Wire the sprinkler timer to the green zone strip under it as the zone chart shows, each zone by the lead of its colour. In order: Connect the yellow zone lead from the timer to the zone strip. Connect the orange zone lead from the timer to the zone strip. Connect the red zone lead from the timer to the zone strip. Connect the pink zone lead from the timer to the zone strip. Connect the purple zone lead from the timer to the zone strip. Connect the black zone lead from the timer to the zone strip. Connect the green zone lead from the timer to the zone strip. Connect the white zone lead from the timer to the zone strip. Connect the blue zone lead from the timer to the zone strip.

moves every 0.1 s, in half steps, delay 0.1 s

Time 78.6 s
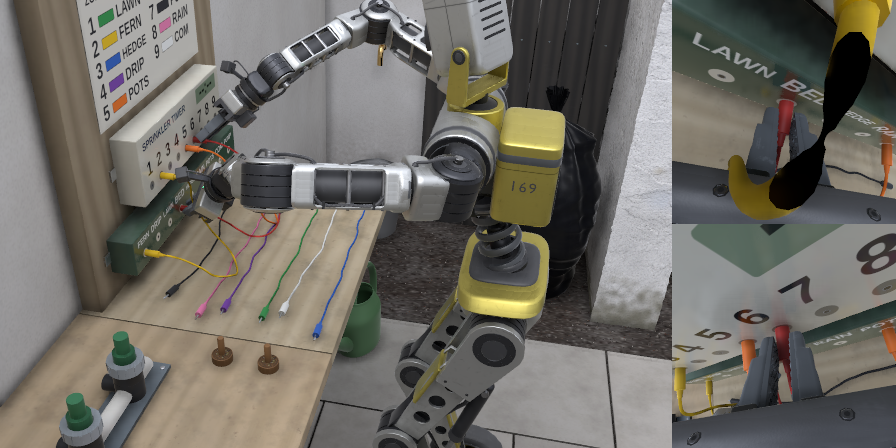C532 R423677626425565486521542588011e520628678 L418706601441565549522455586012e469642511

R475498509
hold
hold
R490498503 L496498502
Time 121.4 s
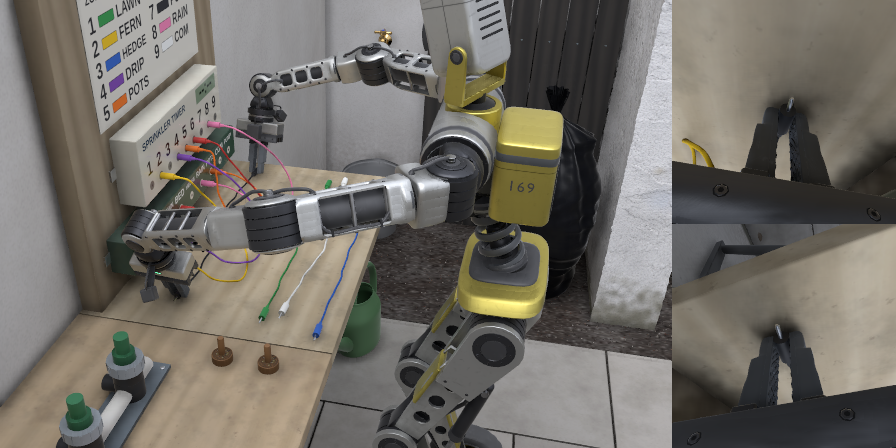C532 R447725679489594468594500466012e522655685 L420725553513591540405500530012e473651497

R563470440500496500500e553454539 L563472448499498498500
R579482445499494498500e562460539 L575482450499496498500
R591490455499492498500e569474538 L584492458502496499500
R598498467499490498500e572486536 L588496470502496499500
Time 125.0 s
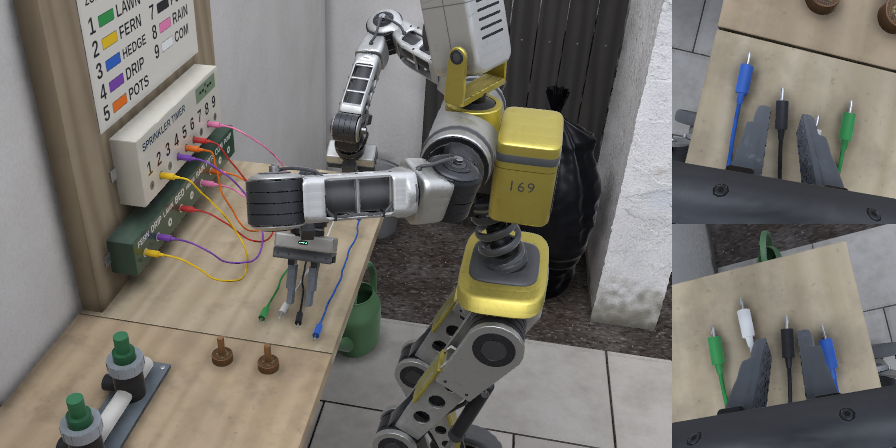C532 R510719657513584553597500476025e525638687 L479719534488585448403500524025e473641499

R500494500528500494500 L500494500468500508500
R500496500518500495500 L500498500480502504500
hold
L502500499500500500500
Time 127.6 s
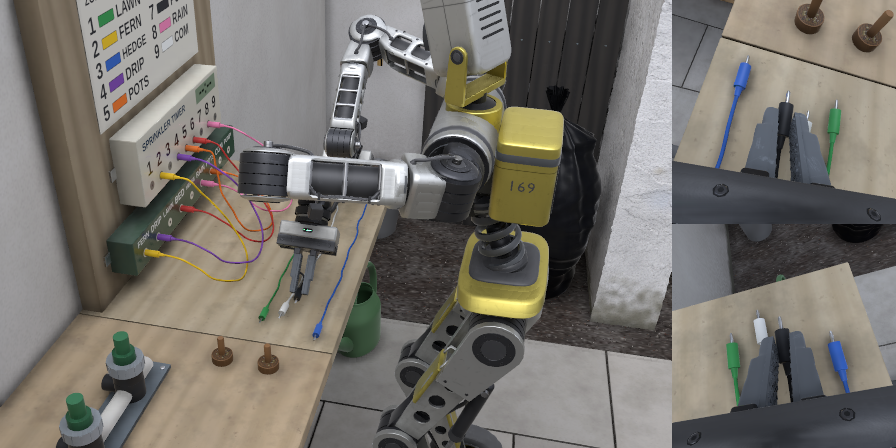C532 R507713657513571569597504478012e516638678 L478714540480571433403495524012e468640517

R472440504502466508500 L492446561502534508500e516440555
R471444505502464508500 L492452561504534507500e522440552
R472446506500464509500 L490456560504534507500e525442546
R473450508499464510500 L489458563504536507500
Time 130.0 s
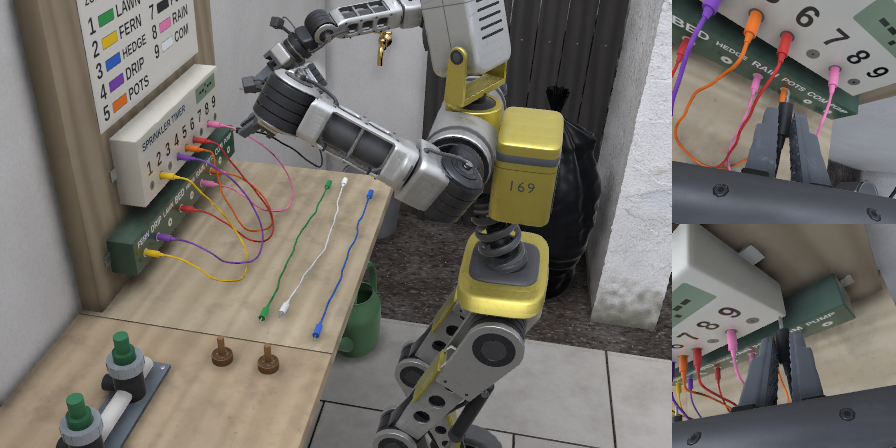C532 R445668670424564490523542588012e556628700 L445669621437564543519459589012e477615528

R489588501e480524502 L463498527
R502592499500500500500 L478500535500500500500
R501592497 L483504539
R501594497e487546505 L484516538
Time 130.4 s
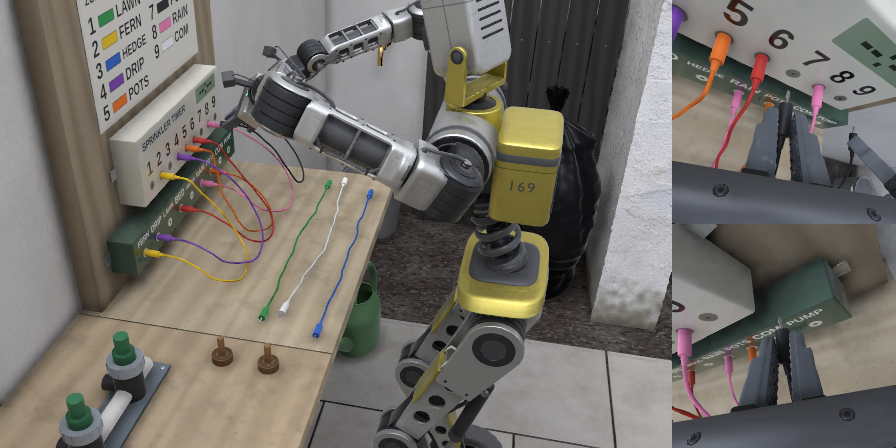C532 R442686671424564488521542588012e550633700 L438668628438564545521458588012e475618531

R502590499e486548503 L483530532
R501574502e490542503 L485538522
R500554500e491526500 L490538510
R502528499e498514501 L495524503
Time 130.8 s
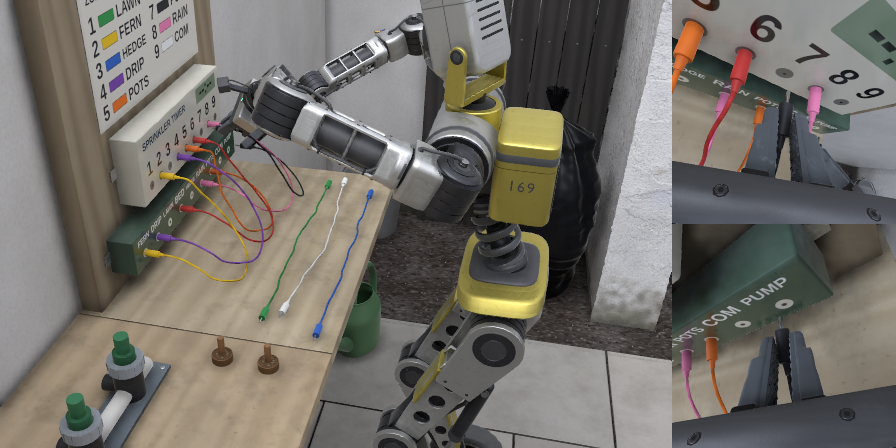C532 R442704670424564488521543588012e547643700 L434675634438564545521458588012e474623539

Re497506499
R500500500
R500500500
hold
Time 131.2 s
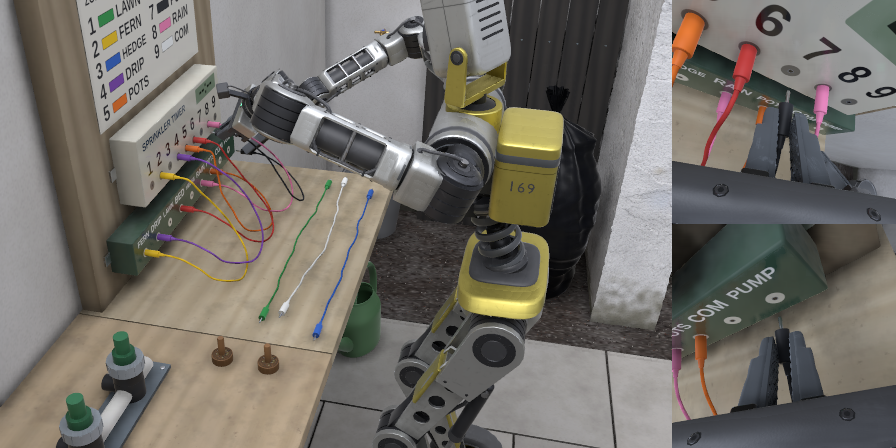C532 R442706670424564488522542588012e547645700 L434677634438564545521458588012e474625539

hold
hold
hold
hold
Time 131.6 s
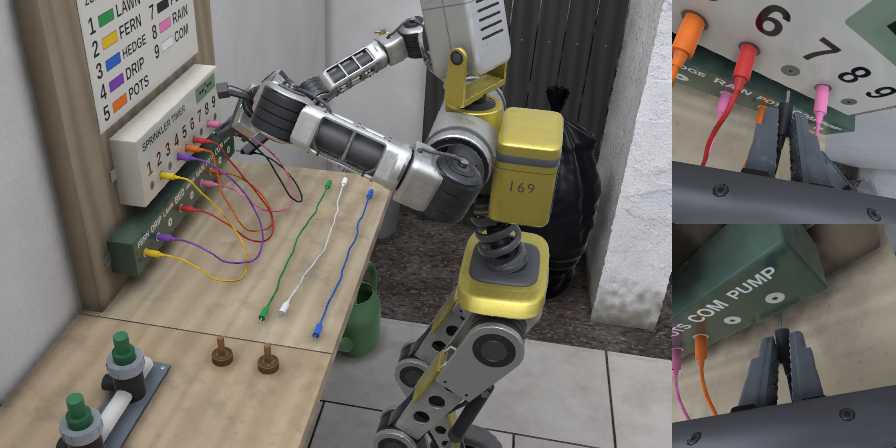C532 R442706670424564488522542588012e547645700 L434677634438564545521458588012e474624539

hold
hold
hold
R494498501 L491500500500502500500
R488496502500498500500 L482502501
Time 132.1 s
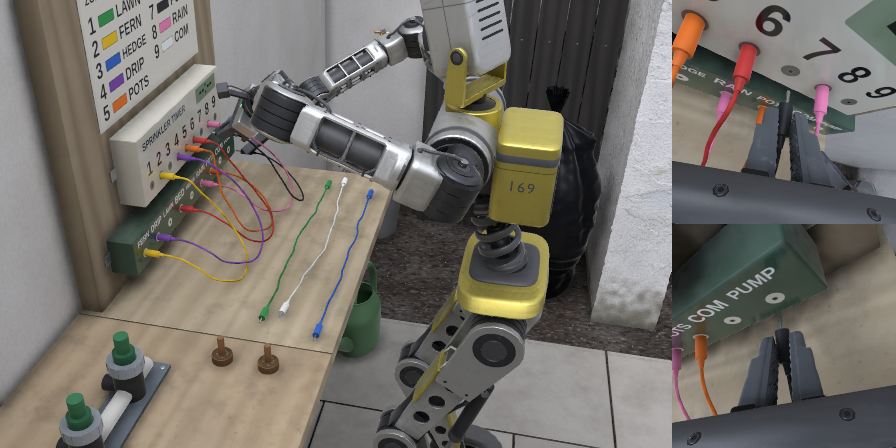C532 R442706670424564488522542588012e547645700 L434677634438564545521458588012e474624539

R483498502 L479502503
R482500505 L482500505
R484500504 L485500506
R486498503 L486500503
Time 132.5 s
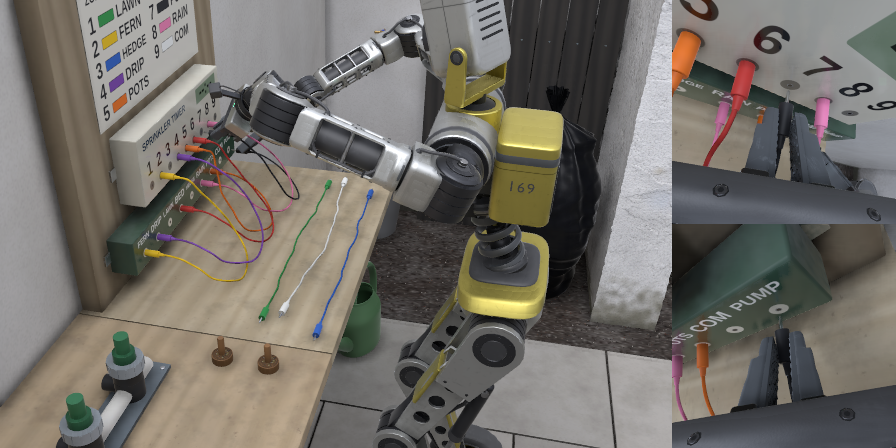C532 R439706671424564487521542588012e544644699 L430677635439564546522458588012e474626540

R489500504 L488500502
R489500504 L486500503
L489500501500500500500
R493498504
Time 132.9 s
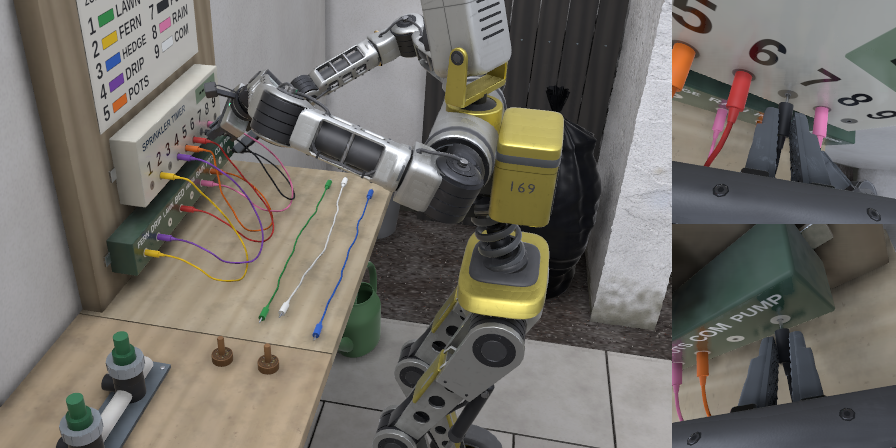C532 R436706672424564487521542588012e542643698 L428677635439565546522458588012e473627541

L494500501
hold
L494500501
R491498505 L487500500
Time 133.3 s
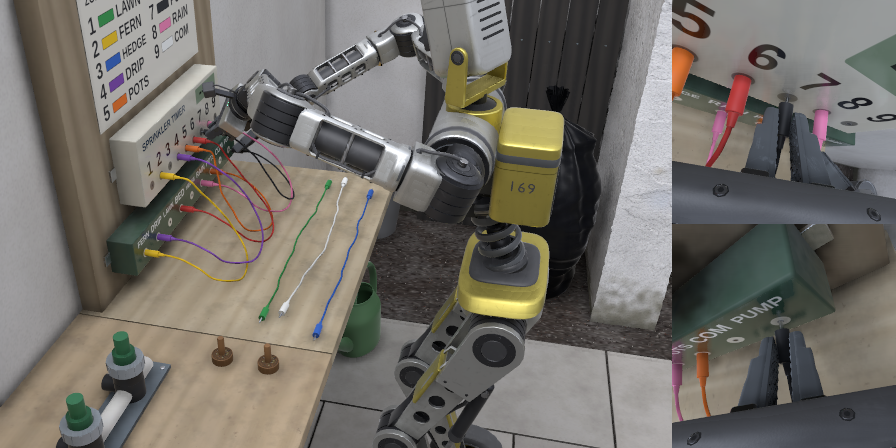C532 R436706672425564487521542588012e541643698 L427677635439565546522458588012e473627541

R487498505 L476500502
R483498507 L470500503
R481498508 L465500503
R480498509 L471500502
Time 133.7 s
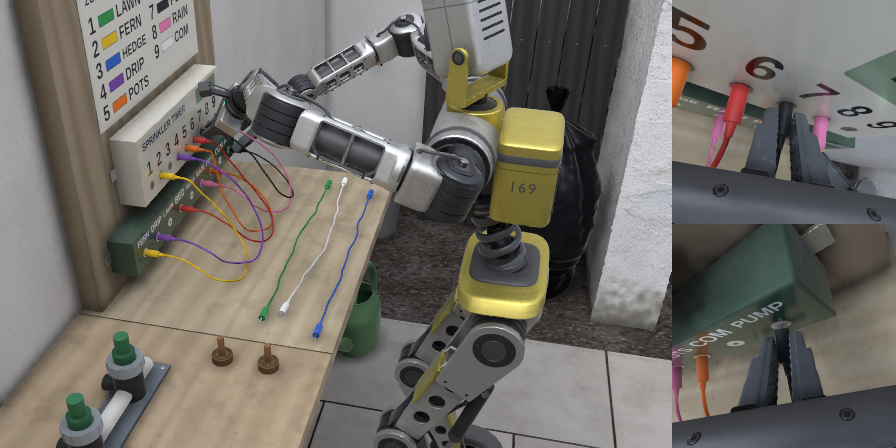C532 R435706672425565487521542588012e540643697 L426677636440566546522458588012e473628541

R475498509
R472498511500502504500 L479500503
R470498512 L483500502
R476496511 L485500501
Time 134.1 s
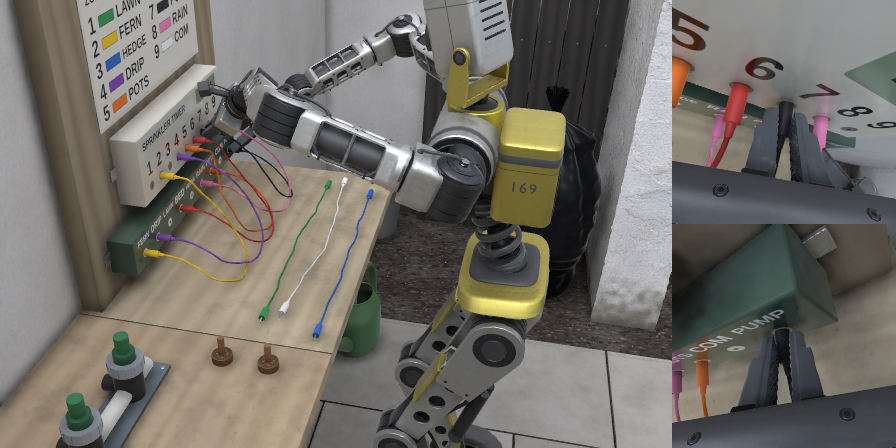C532 R434706672425565486521542588012e539643697 L426677636440566546522458588012e473628541

R476496511
hold
hold
R489498506 L494500501
R498500501 L502500499
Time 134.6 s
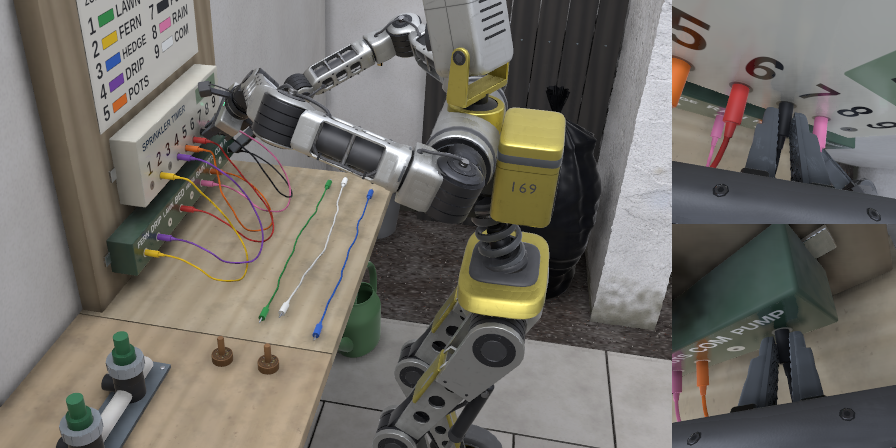C532 R434706672425565486521542588012e539643697 L426677636440565546522458588012e473628541

R502500499 L502500499
L502500499
L502500499
hold
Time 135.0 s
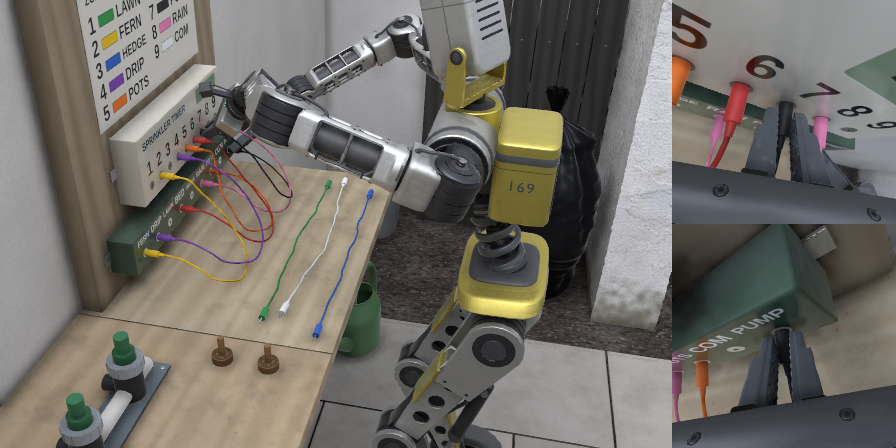C532 R434706672424564487521542588012e540643697 L426677636439564546522458588012e473627541

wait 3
R504500500
hold
hold
R504500500500500500510 L504500498500500500510
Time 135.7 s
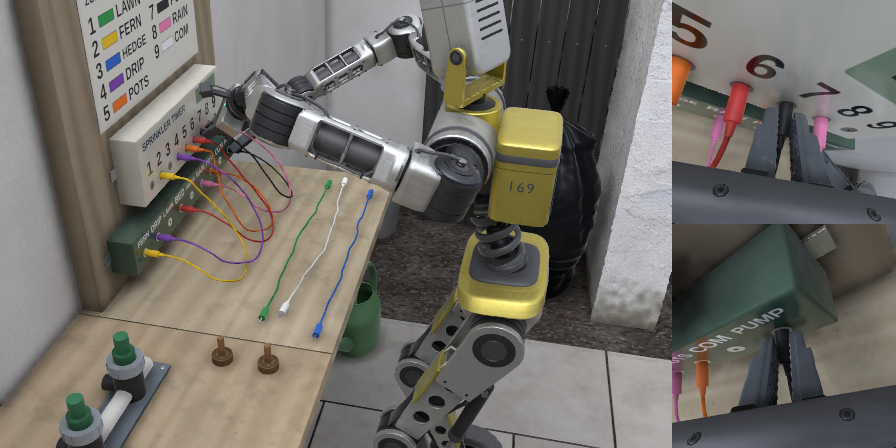C532 R434706672424563487521543588012e540644697 L426677636439564546522458588012e473627541

hold
hold
hold
R511488503 L508490493
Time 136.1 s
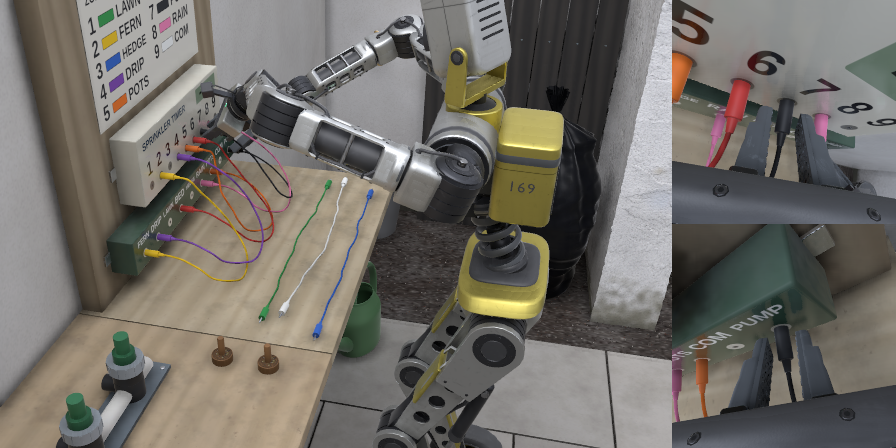C532 R435706672424563487521543588022e541644698 L426677635439564546522458588022e473627541

R535470506502502499500 L528472480500498500500
R559458509502508499500 L550456466497492499500
R576452511504516498500 L565452456496484500500e522442477
R588456511505524497500 L572460449494476501500
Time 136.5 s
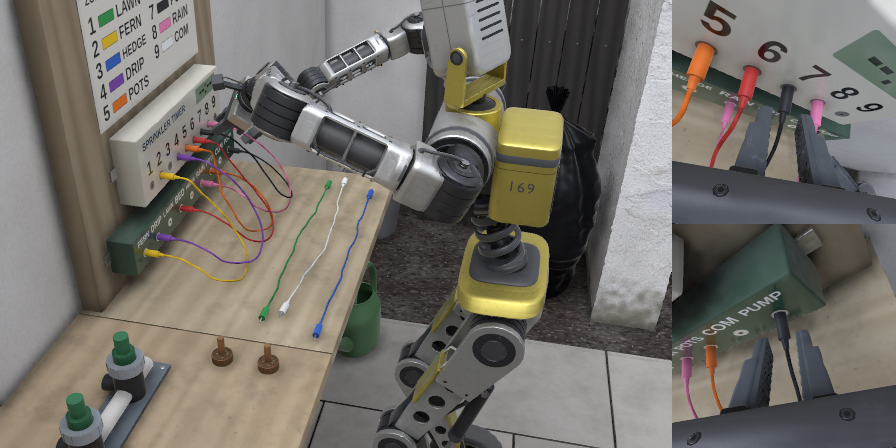C532 R444699674424564491525541588022e548642701 L434671630437565543518459589022e474622537

R597464511508528498500 L578470443491470500500
R598472508509532495500 L578482439491468500500
R591480505509534495500 L574496435488466500500
R580488500509536495500 L563508427488464500500
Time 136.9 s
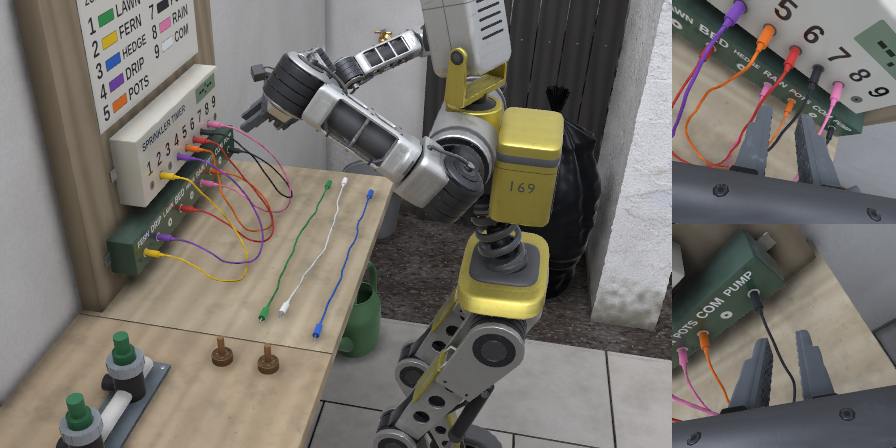C532 R465692675425566512544536582022e566644705 L450665617429566525499464593022e480611535

R569494497508536493500 L551514422490464499500
R558498493507536492500e480482497 L539522417491464496500
R549502489507536492500e460478494 L529528411489462497500e509486495
R539506488507536492500e442478490 L522534406489462497500e503492494
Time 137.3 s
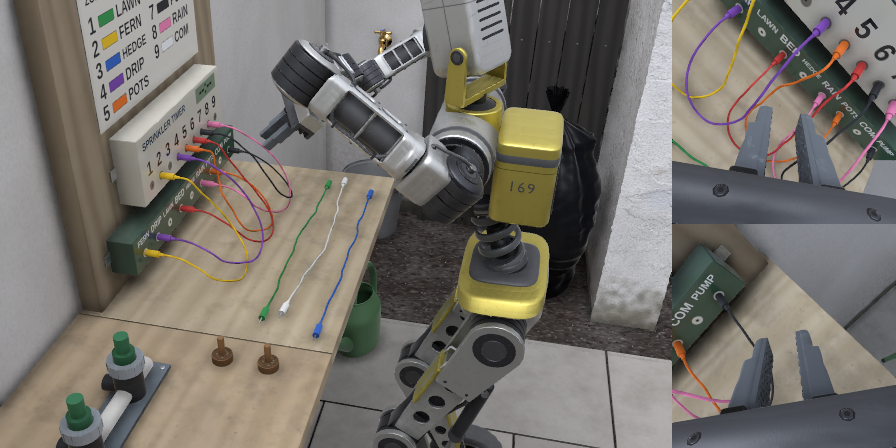C532 R479690674434567534566529569022e568643705 L461668600427568500474471592022e484606535

R534508486506536490500 L514538405491464496500e496500484
R528508485506536490500 L507542405490464494500
R525510484506534490500 L505544404490464494500
R521514484504534491503 L503546405492464493503
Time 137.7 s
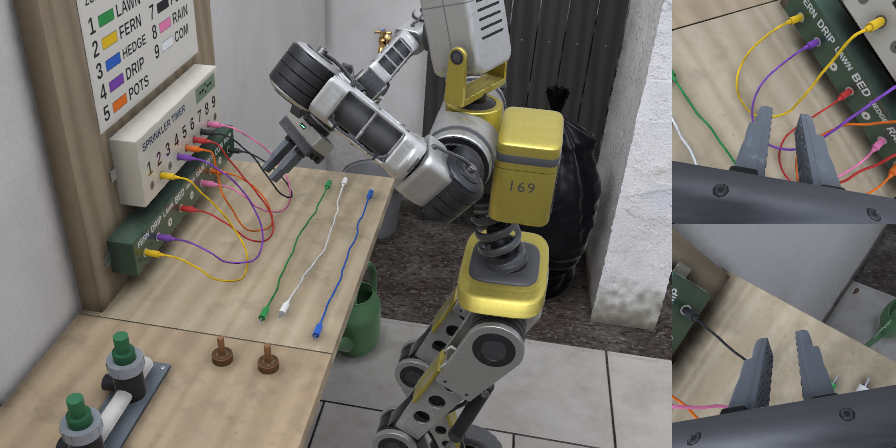C532 R486692671451569553584522550022e554638702 L463677579432569476449479583022e483605532

R518516483504536491500 L499546407492464493500
R514518483504536491500e427492462 L497548411492464493500
R511520483501534490500e434488459 L496550413494466494500
R512522484501534490500e441488459 L496552418493466492500
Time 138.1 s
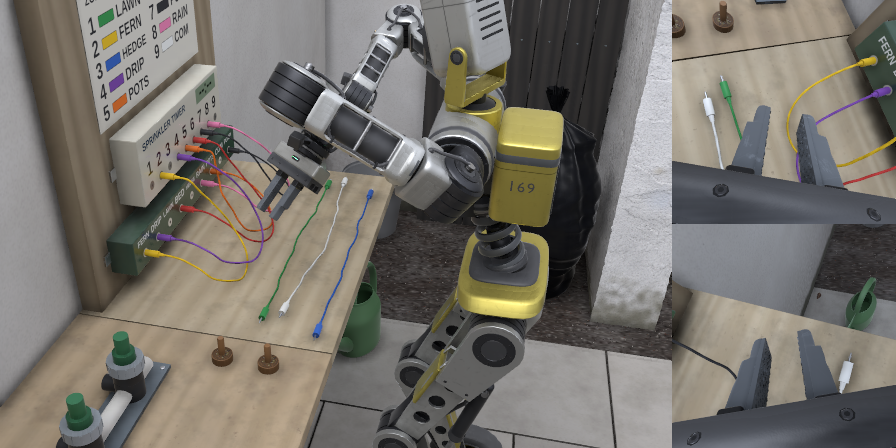C532 R490695668471570566595514526025e537636695 L463687559445570455427486567025e480610525

R510526485501534490500e447486458 L495552425493466492500
R507534487501536490500e450494459 L494556435493464492500
R505538488500536491500e456498460 L494558444495464491500
R504548491499534489500e461510467 L497564456495466491500
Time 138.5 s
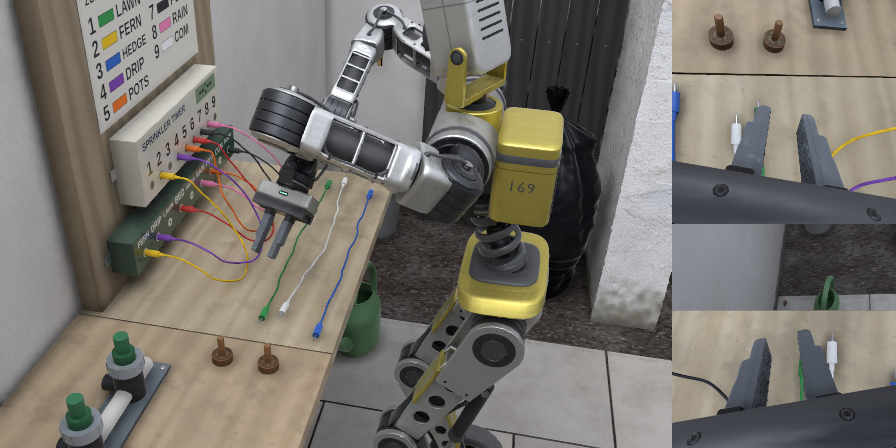C532 R492702664495570571600507500025e525634686 L462699543464571439411494546025e476618518

R502560495497532490500 L498572467496468493500
R501566497498524492500 L498572480499476494500
R500560500500514496500 L498562492500486496500e485538515
R500540500500506500500 L499540498499494498500
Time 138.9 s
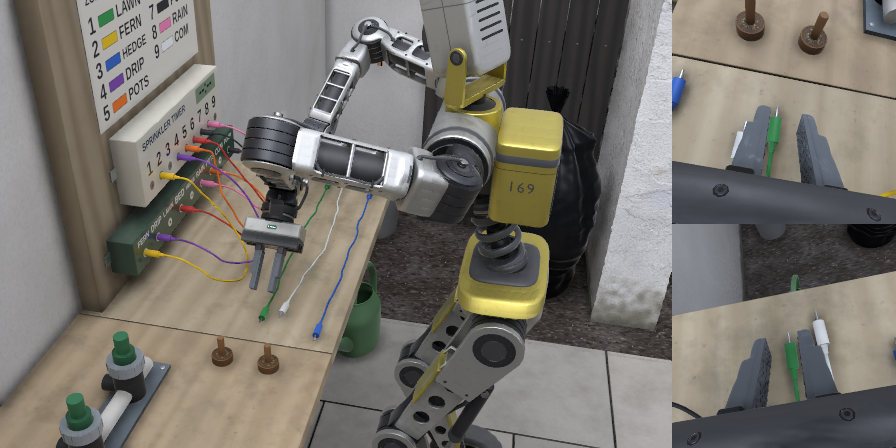C532 R492715663515571569598500479025e518640680 L461714537481571432403500526025e471629518

R500518500 L500518500500498500500
hold
hold
hold
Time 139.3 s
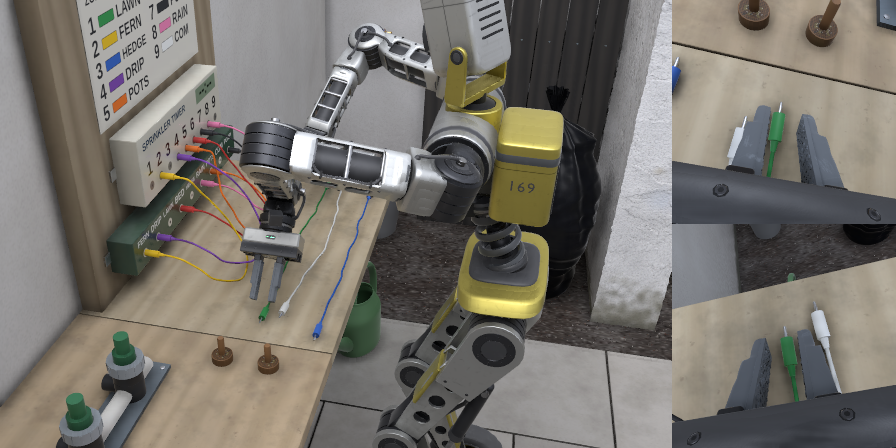C532 R492718663516571569597501477025e516643679 L461718537483570431403500524025e470632520

hold
hold
R498498501
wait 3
R500520500499502498497 L503518501500498500497e495522498
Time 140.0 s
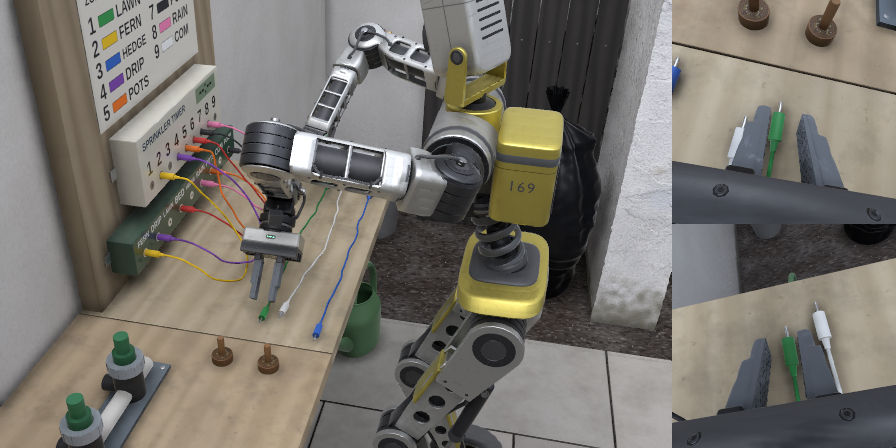C532 R492718664516571569597501477025e516643679 L461718537483571431403500524025e470632520

R502538499499504498500 L504536500e490544494
R502538499 L502538499500498500500e492540498
R502526499500502500500 L500526500
R500512500 L500512500
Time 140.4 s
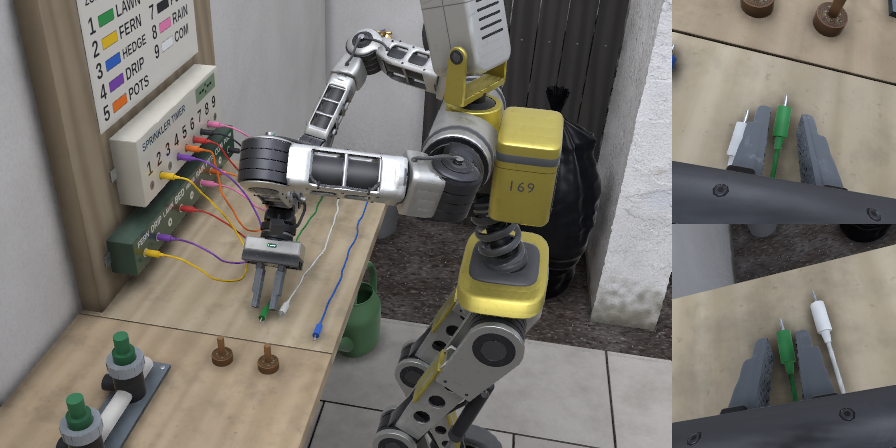C532 R492724663517571568597500476022e515647678 L462724537484571431403500523022e469638520

hold
L500500500
R500500500500500500478 L500500500500500500478
hold
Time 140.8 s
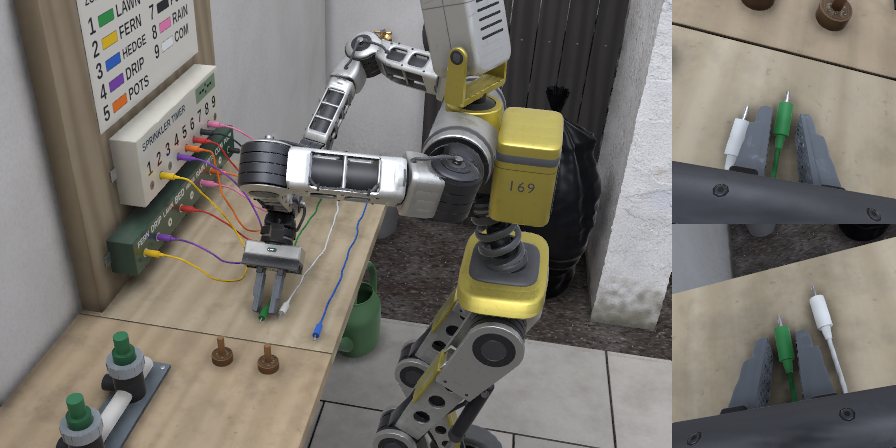C532 R492725663518571568597500475022e515648677 L462725537484571431403500523022e468639520

hold
hold
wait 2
R515474490 L517474502
R531448481500496500500 L534446504500502500500
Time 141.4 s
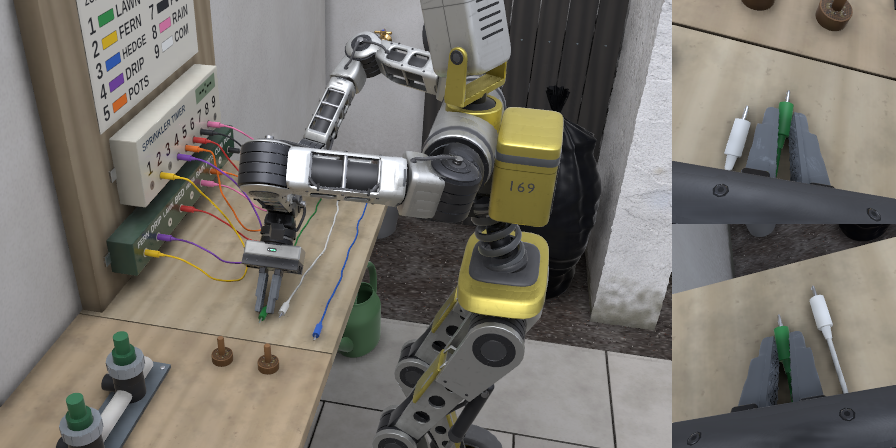C532 R492725663518571568597500475011e515648677 L462725537484571431403500523011e468639520

R546438468500488504500e507450501 L549438507501510502500
R553440455502482508500e499440485 L556444510502520504500
R532442446501474511500e490440469 L536446512502528508500
R503442443502468512500e485432456 L507446512503532510500
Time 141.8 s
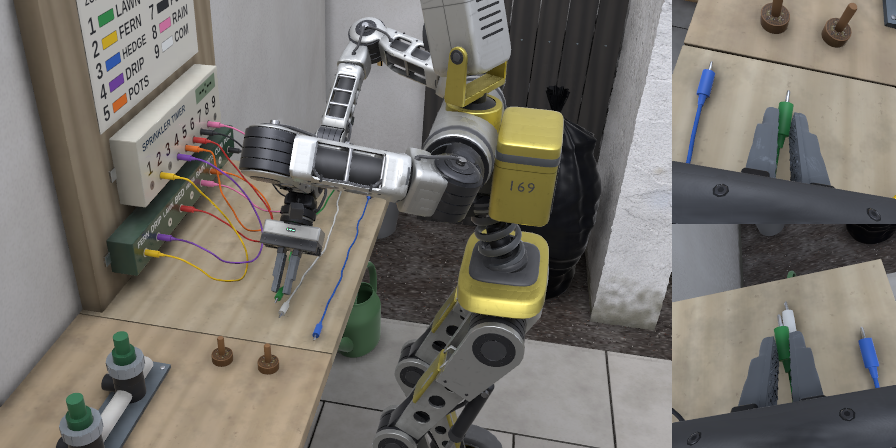C532 R501713656509571570599503483011e516638677 L471713538477571434405498531011e470631519

R484442441500466513500e485430444 L486450512502534508500
R473446437500466513500e491428439 L477454512504534507500
R465450437499466514500e497440445 L471456514507534508500
R460450435497466515500 L468458513507534508500
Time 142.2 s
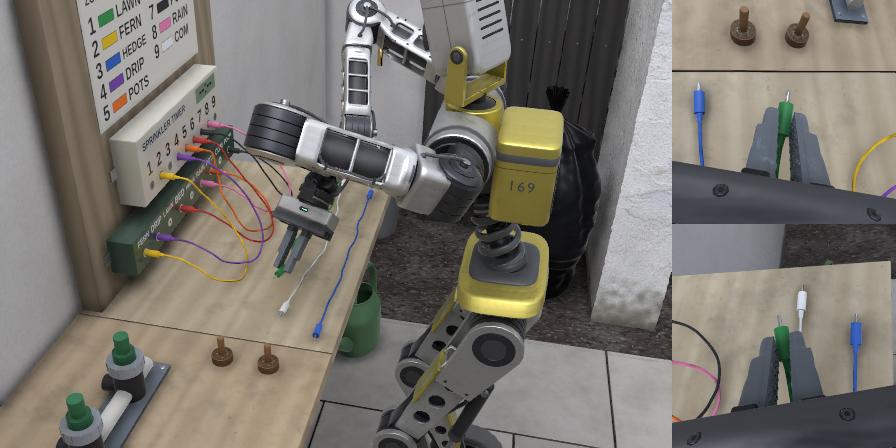C532 R499701644484570570599514508011e513623666 L470702541456571444416491554011e474622516

R456452435496464514500 L466460512505534509500
R454454436496464514500 L466462512506534506500
R451454436494466515500 L466464512507534505500
R449456432494466515500 L466466514507532505500
